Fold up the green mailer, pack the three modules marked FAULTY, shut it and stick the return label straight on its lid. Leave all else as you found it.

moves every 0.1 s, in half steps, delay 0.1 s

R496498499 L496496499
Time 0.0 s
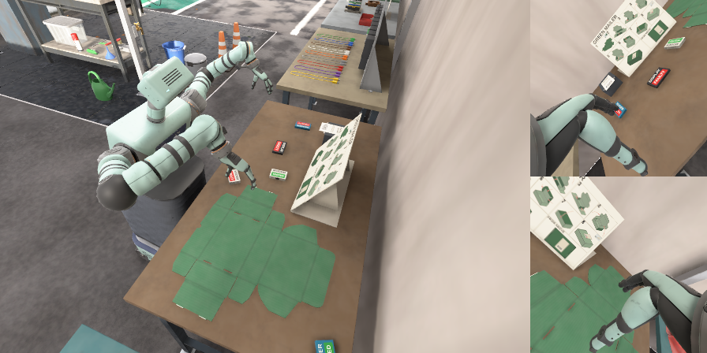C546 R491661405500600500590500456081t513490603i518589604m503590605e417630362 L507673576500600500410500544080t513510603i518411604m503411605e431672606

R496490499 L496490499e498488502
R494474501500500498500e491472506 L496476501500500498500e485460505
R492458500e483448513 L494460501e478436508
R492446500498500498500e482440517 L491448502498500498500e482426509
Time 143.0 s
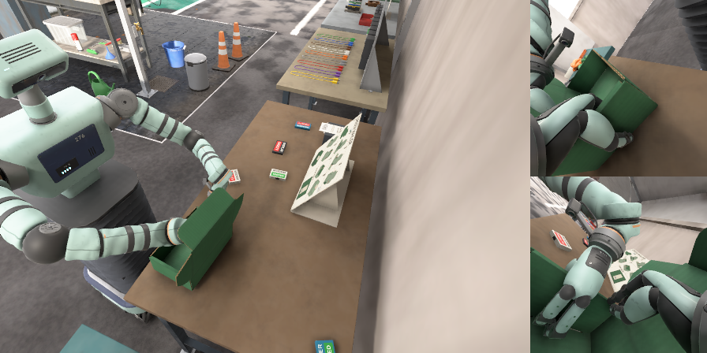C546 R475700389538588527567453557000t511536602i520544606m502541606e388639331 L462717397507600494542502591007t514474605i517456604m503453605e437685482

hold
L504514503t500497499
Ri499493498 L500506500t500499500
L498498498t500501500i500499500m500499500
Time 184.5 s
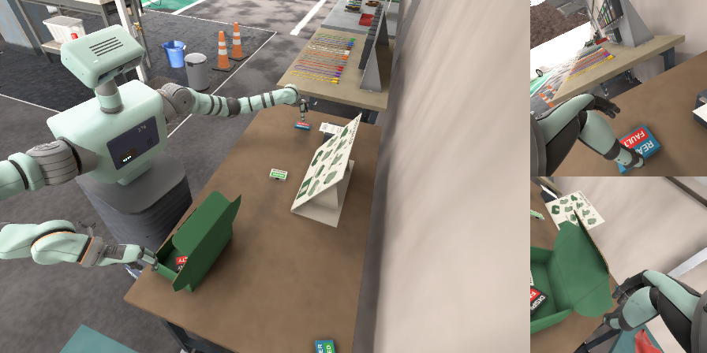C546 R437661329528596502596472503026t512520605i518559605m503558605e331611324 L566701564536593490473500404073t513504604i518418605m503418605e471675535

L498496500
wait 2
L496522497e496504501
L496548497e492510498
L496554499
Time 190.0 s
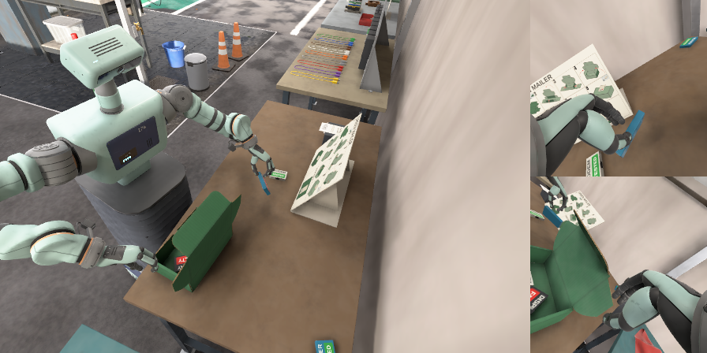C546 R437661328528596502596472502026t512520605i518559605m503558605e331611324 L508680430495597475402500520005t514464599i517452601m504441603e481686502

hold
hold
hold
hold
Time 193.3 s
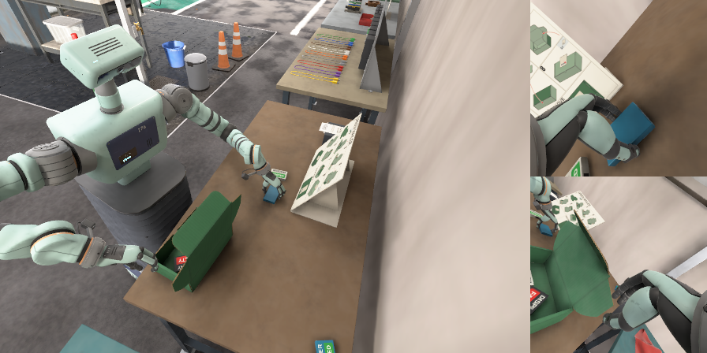C546 R437661329528596502596472503026t512520605i518559605m503558605e331611324 L522718438500600500408500538050t513492604i518429606m503430605e469694512

Lt500487499i500506499m501503499
Lt501472495i500513498m501507498
L498494502t503461489i499520496m501512497
L498476502i499521495
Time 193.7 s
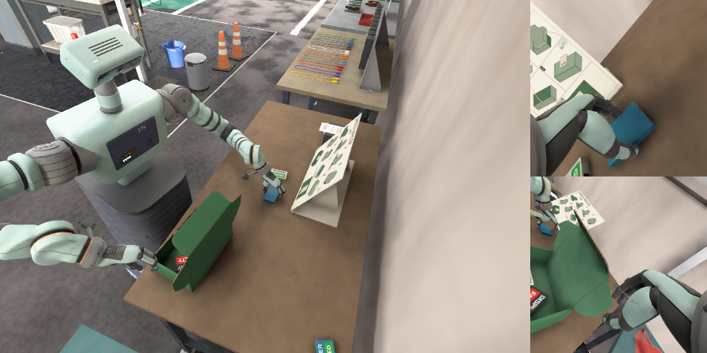C546 R437661329528596502596472503026t512520605i518559605m503558605e331611324 L522718438500600500408500538047t513491605i518431605m504431605e469694512

L500456502t503463489i499524495m500515497
L498436500
L495422495
L493418486
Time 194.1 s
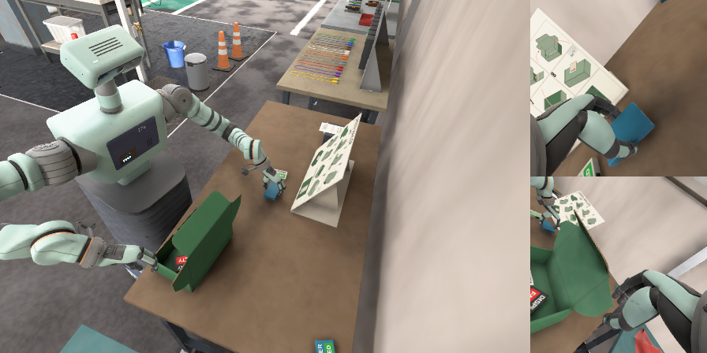C546 R437661329528596502596472503026t512520605i518559605m503558605e331611324 L521709438500600500408500538046t513489605i517431605m503431605e472693511

L490418480
L487424475
L487434475
L491460486e516488469
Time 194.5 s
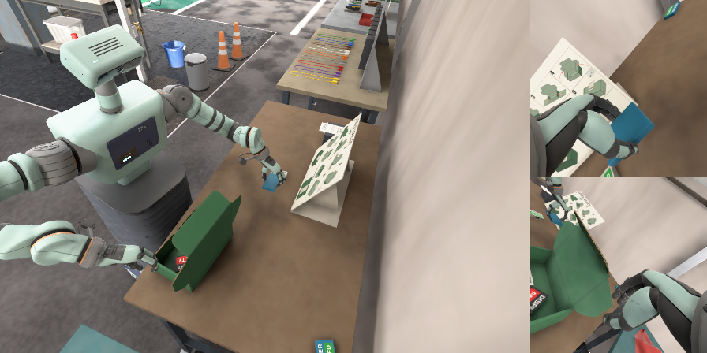C546 R437661329528596502596472503026t512520605i518559605m503558605e331611324 L519692434500600500408500538046t513490605i517431605m503431605e480688503

L495486497
hold
hold
hold
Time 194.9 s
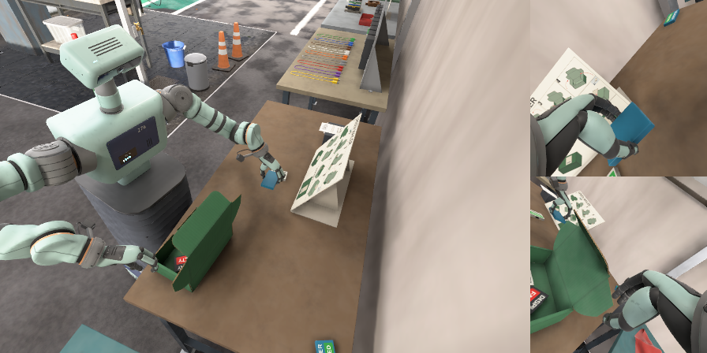C546 R437661328528596502596472503026t512520605i518559605m503558605e331611324 L518688431500600500408500538046t513490605i517431605m503431605e482686500

hold
hold
L499498504
hold
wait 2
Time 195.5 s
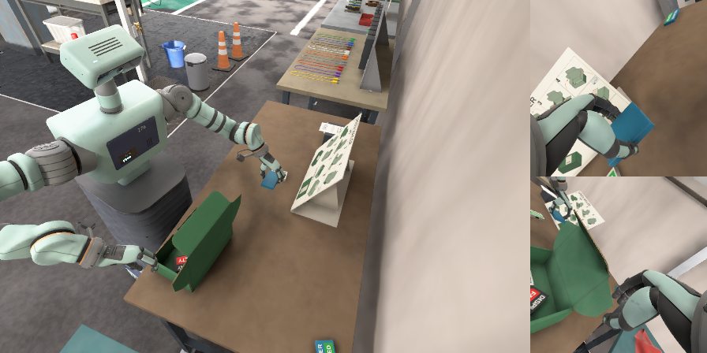C546 R437661329528596502596472503026t512520605i518559605m503558605e331611324 L518688432500600500408500538046t513490605i517431605m503431605e481687500

B498498501
B491490504
B482480507
B474471511
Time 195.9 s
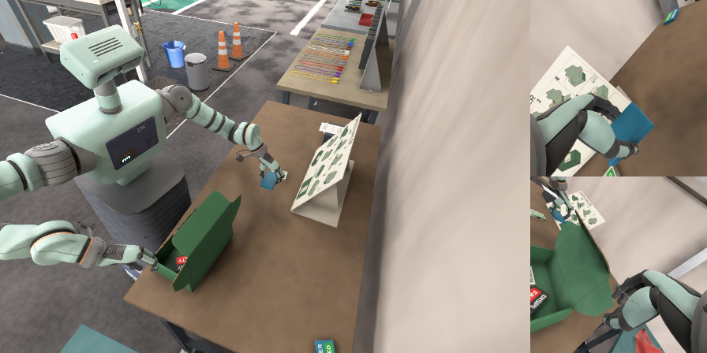C546 R436661329528596502596472503026t512520605i518559605m503558605e329611323 L516689432499600499407499538046t513490605i517431605m503431605e479687500

B467463514
B462457516
B461455516
B461456516
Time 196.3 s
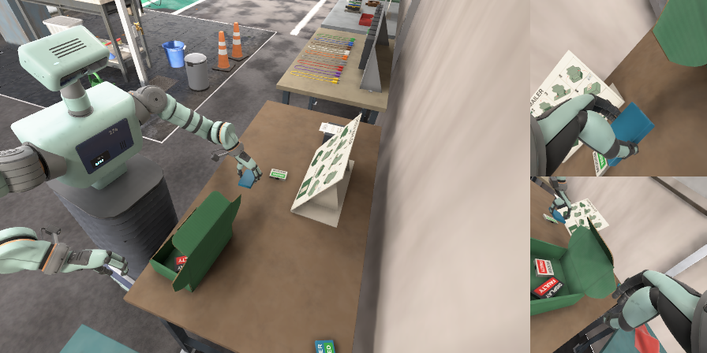C546 R417661325528596503596471507026t512520605i518559605m503558605e313611316 L493687432500600500406500534046t513490605i517431605m503431605e457687498

B464459516
B469464514
B475472510
B483482506
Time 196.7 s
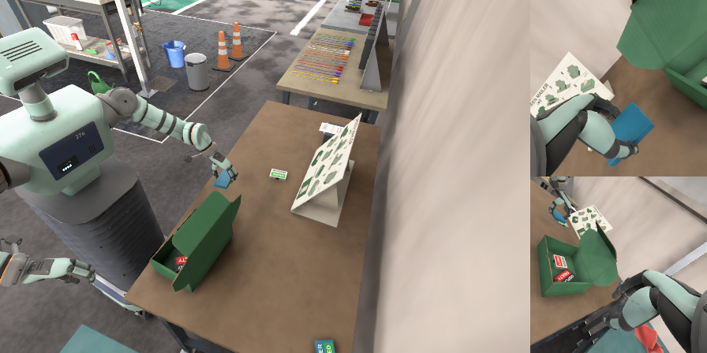C546 R401661320528596505595471512026t512520605i518559605m503558605e297611306 L471687430500600500404500529046t513490605i517431605m503431605e431687495

hold
hold
hold
Lt504463488m500515496
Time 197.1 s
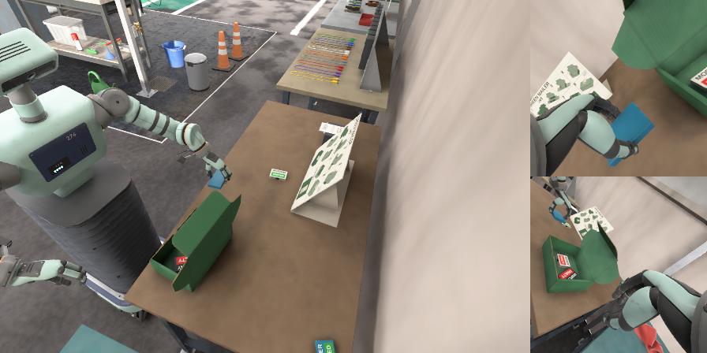C546 R398661319528596504595472513026t512520605i518559605m503558605e293611303 L468688430500600500404500529046t513490605i517431605m503431605e424687494

hold
hold
hold
hold
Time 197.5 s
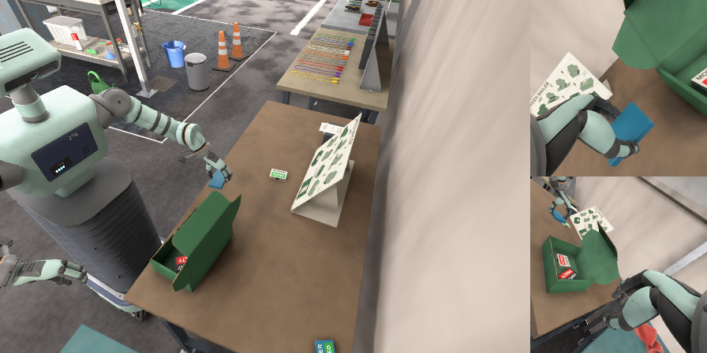C546 R398661319528596505595471512026t512520605i518559605m503558605e292611303 L468687430500600500404500529045t514489605i517431605m503431605e425687494

hold
L493500464500504500500
L482500425500508500500
L476500405500510500500
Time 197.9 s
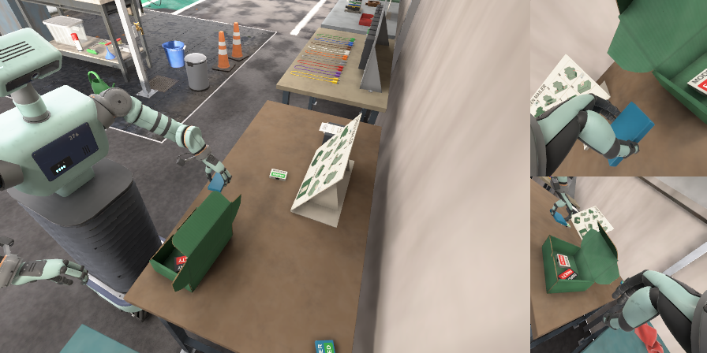C546 R398661320528596504595472512026t512520605i518559605m503558605e293611303 L467688425500600500405500531045t514489605i517431605m503431605e425686492

L475502399500512500500t501463488
L477502400498512500500
L477502400498512500500
L477504400498512500500
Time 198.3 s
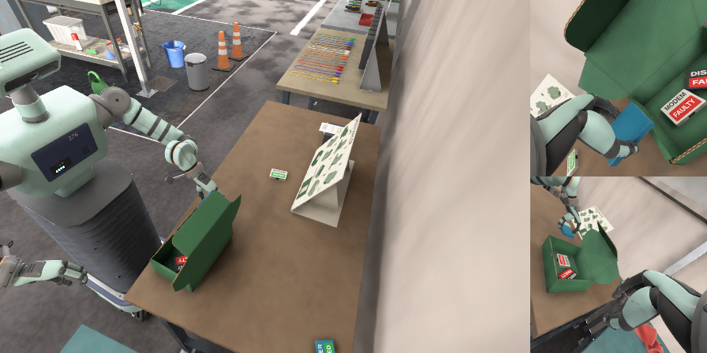C546 R398661319528596505595472512026t512520605i518559605m503558605e293611303 L463689402500600500408500538045t514489605i517431605m503431605e428685475

L478510404498512500500
L481534423498508500500
L486562446498506500500
L493576474
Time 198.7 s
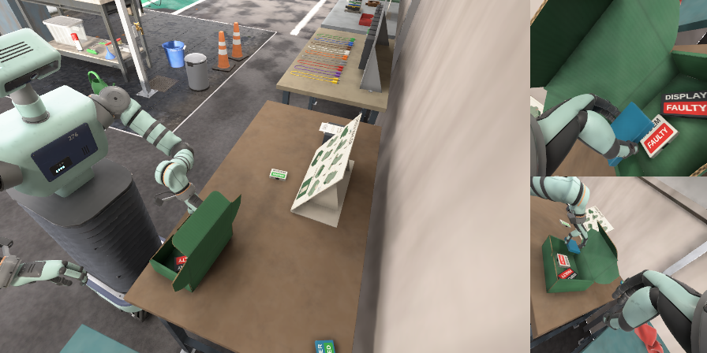C546 R398661319528596505595472512026t512520605i518559605m503558605e293611303 L458696383500600501411500545045t513489605i517431605m503431605e428683461

L497576495
L499562504
L499542504
L498520502
